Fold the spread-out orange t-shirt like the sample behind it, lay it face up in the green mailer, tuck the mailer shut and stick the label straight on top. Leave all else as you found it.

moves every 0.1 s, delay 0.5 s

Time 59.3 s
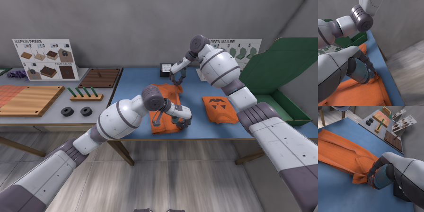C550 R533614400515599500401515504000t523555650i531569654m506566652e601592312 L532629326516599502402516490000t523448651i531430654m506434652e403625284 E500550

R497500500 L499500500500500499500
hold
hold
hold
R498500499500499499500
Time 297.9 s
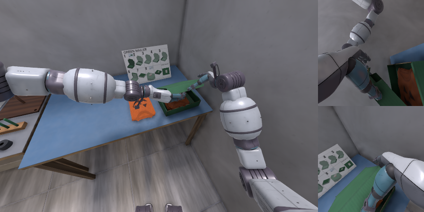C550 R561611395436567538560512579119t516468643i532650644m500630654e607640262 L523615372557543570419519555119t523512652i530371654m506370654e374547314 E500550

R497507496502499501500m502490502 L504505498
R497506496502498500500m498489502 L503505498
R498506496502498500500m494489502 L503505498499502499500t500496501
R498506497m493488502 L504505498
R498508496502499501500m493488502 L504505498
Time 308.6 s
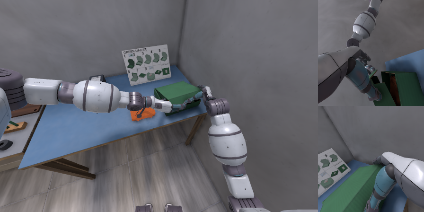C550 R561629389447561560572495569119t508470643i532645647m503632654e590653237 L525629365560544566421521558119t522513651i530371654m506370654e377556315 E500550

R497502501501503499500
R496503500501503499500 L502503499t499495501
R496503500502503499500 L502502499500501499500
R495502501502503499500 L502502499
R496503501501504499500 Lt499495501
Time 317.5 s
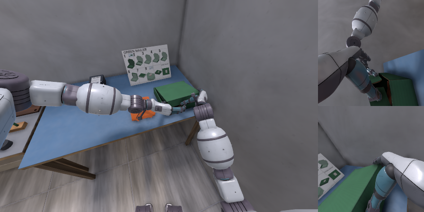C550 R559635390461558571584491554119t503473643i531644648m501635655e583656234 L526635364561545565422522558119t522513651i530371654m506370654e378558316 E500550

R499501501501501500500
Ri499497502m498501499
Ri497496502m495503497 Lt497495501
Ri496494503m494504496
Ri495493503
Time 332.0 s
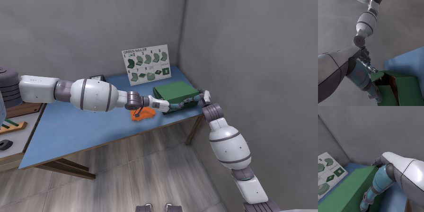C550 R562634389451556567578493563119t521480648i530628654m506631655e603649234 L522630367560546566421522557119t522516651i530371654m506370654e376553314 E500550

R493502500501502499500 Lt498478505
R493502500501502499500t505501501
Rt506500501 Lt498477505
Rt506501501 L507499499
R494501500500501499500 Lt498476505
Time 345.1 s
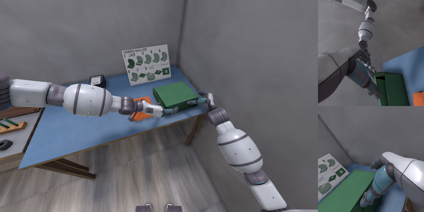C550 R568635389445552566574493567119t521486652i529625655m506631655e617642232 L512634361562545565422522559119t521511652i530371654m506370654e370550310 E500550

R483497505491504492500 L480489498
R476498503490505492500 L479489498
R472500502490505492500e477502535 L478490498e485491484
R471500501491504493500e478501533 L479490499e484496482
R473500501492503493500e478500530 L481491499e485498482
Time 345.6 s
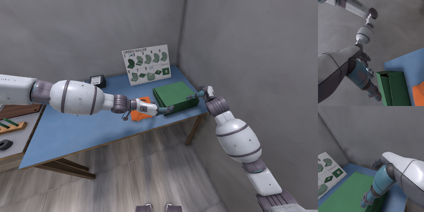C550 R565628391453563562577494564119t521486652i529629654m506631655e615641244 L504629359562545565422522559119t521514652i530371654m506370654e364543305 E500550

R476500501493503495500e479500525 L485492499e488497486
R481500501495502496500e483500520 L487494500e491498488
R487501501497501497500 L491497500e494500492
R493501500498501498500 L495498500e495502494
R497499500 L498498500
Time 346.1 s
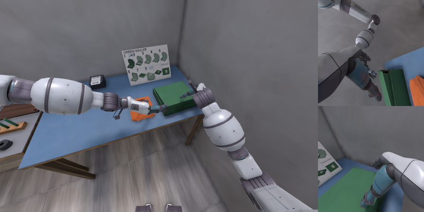C550 R554628392467577555581493559119t521486652i529629654m506631655e605642260 L494623358562545564422522559119t521514652i530371654m506370654e357538297 E500550

R499501500499500500500
hold
hold
hold
hold
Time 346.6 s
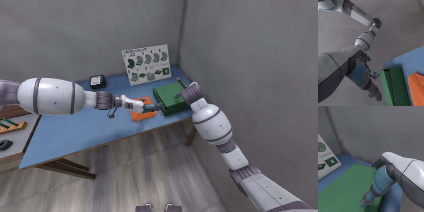C550 R547628392473582550582492556119t521486652i529629654m506631655e599642266 L489621358562545564422522559119t521514652i530371654m506370654e354538293 E500550

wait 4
Lt500499500i500502500m500501500
R500502499 Lt500496501i500505501m500505500
R500504499 Lt500493501i500507500m500508500
R500505500 Lt500490501i500506499m500510500
R500505500 Lt500489500i500505498m500511500
R500506500 Lt500489500i500506499m500511500
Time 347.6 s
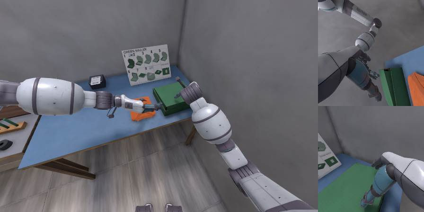C550 R547629392473582550582493557119t521486652i529629654m506631655e599641266 L489621358562545564422522559119t521513652i530372654m506370654e353538293 E500550

R500507500 Lt500489500i500508500m500511500
R500506500 Lt500489500i500510500m500511500
R500506500 Lt500489500i500511500m500511500
R500506500 Lt500489500i500511500m500511500
R500507500 Lt500490500i500510500m500511500
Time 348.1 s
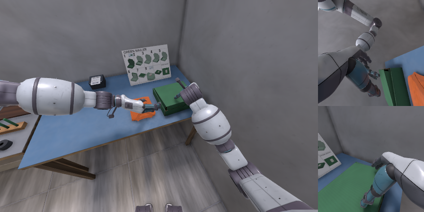C550 R547631392473582550582493557119t521486652i529629654m506631655e599642265 L489621358562545564422522559097t522501653i530384655m506383654e353538293 E500550

R500507500 Lt500490500i500511500m500511500
R500507500 Lt500491500i500511500m500511500
R500507500t500501500 Lt500491500i500511500m500511500
R500507500 Lt500491500i500511500m500510500
R500507500 Lt500491500i500505500m500505500
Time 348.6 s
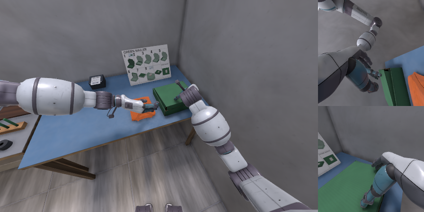C550 R547634392473582550582493557119t521486652i529629654m506631655e599643263 L489621358562545564422522559064t522484653i529399655m506400654e353538293 E500550

R500506500 Lt500501500m500501500
R500505500t499502501e503499498 Lt500496499i500504499m500503499
R500505501 Lt500501500i500501500m500501500
R500505501 Lt500496500i500502500m500502500
R500506500m499499499 Lt500498500i500501500
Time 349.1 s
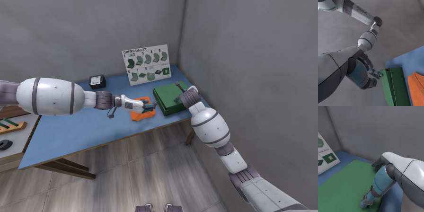C550 R547637392472582550582493557119t522485651i529629654m506631655e598644262 L489621358562545564422522559033t522470653i529416655m506417655e353538293 E500550

R500505500 Lt501489498i500507499m500504499
R500504500 Lt500499500i501500500m499500500
R500504500 Lt500498500i500501500m500501500
R500504500m500499501 Lt499503501i500497501m500498501
R500505500
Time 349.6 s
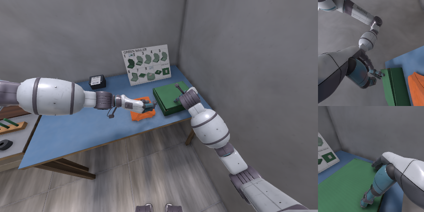C550 R547640392473582550582493557119t522487652i529629654m506631654e599644261 L489621358562545564422522559027t522467653i529419654m506419654e353538293 E500550

R500504500 Lm500499500
R500505500
R500504501t500499500
R500504501
R500504500m499499501
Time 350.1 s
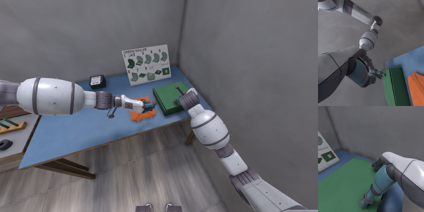C550 R547641392473582550582493557119t521487652i529629654m506631654e599644260 L489621358562545564422522559023t522464653i530420655m506420655e353538293 E500550

R499504500
R499505500
R500504501
R500505500
Rm498499500
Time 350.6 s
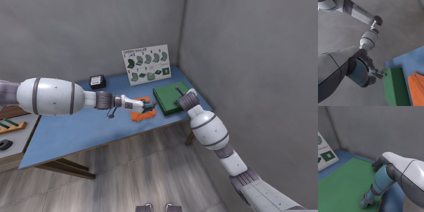C550 R547642392473582550582492556119t521486652i529629654m506630654e599644260 L489621358562545564422522559024t522464653i530420655m506420654e353538293 E500550

R499506501
R499507501
R500501501500500500500
Rm497499500
hold
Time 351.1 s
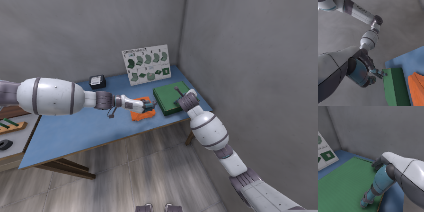C550 R547643392474582551582491556119t522486652i529629654m507630655e599645259 L489621358562545564422522559024t522464653i530420655m506420654e354538293 E500550

R499501500499500501500t499501500m498500500
hold
Rt499501500
hold
hold
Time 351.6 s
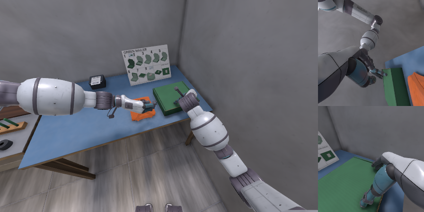C550 R547643392474582551582491557119t522485651i529629654m505630654e599645259 L489621358562545564422522559024t522464653i530420655m506420654e354538293 E500550

hold
hold
Rt500501500m499499500
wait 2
L499501503501499501500
Rm500499501 L496503511504498503500
Rt500502500 L492506521508496505500
L486508532512494508500
Rt500503500 L479510541515491511500e498511497
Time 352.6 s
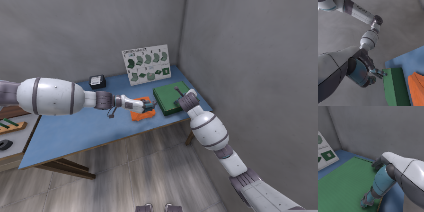C550 R547643392473582550582492557119t522486651i529629654m505631654e599645259 L489621358562545564422522559024t522464653i530420655m506420654e353538293 E500550

Rt500504501m499499500 L471511550517489515500
Rt500504501 L463512556519488518500
L453512560520487522500
Rm499498500 L443511561520486525500
R499502501t499502500 L433510559519486529500e495520490
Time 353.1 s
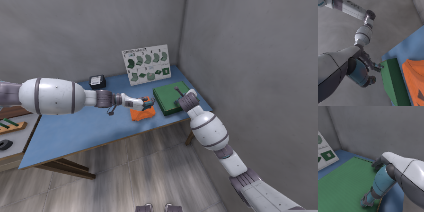C550 R547643392473582550582492557119t522488651i529629654m506631655e599645259 L483624371552540576416505555024t522464653i530420655m506419654e353541292 E500550

Rt499502500 L424510555516486532500e494522488
L417510547512486534500e494523487
L412510539509486535500e494523486
L410509530505487535500e494522486
Rm500498501 L410508521500489533500e495520487
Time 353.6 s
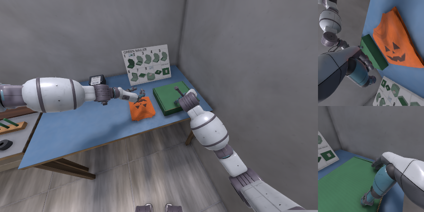C550 R547643392473582550582492557119t522490652i529629654m505630654e599645259 L454629404518523596417452527024t522464653i530420655m506419654e351549290 E500550

Rt499502501 L413508512497490531500e495517487
L419506505494491528500e496514488
Rt498501500 L428506499492492525500e497513490
L437505496492493521500e497511491
L449505493492495517500e498509493
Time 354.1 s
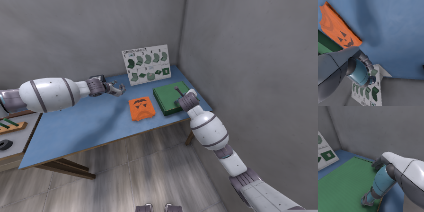C550 R547643392473582550582492557119t523490652i529629654m506631654e599645259 L414633419490515598450414508024t522464653i530420655m506419654e349559283 E500550

L461504493493496513500e498506494
L474502495495497509500e499504497
L486502497497498505500e500503499
hold
Rm500499500
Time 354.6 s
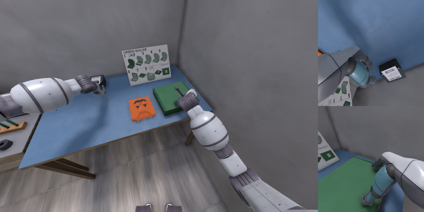C550 R547643392473582550582492557119t522491652i529629654m506630655e599645260 L379636419473518595486402515024t522464653i530420655m506419654e347564278 E500550

Rm500499500
hold
L500500501
hold
hold
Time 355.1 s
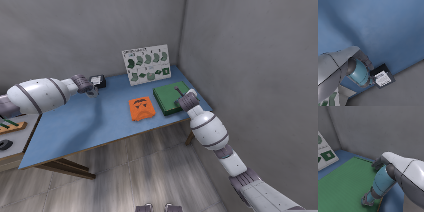C550 R547643392473582550582492557119t522490652i529629654m506630655e598645260 L372636417469521593493402520024t522464653i530420655m506419654e346565277 E500550

hold
hold
Rm499499500
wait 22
L500502501
L499504502501500500500
L499508504
L498510506502500501500
L497512508503501501500
L496513509504501501500
L496513510504501501500
L497511511504501502500
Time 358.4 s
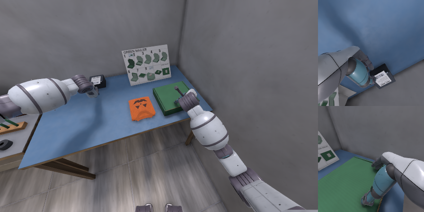C550 R547643392473582550582492557119t522490652i529629654m506630654e598645260 L371637418469520593493402519024t522464653i530420655m506419654e347566278 E500550

L497509512503501502500
L496507512503500501500
L496505512
Rm500499501 L496504512501500500500
L496502514
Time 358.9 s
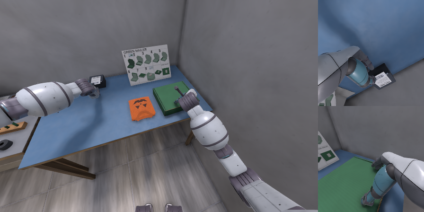C550 R547643392473582550582492557119t522490652i529629654m506630654e599645260 L370643422470514594495401513024t522464653i530420655m506419654e349570280 E500550

L495501515
L496502514
L497502512
L497502508
L498500506
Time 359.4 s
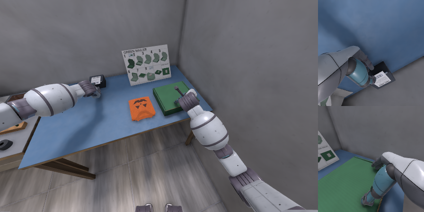C550 R547643392473582550582492557119t522490652i529629654m506630655e598645260 L368645428470510595497401510024t522464653i530420655m506419654e352573283 E500550

hold
Rm499499500
hold
hold
Rm499500499
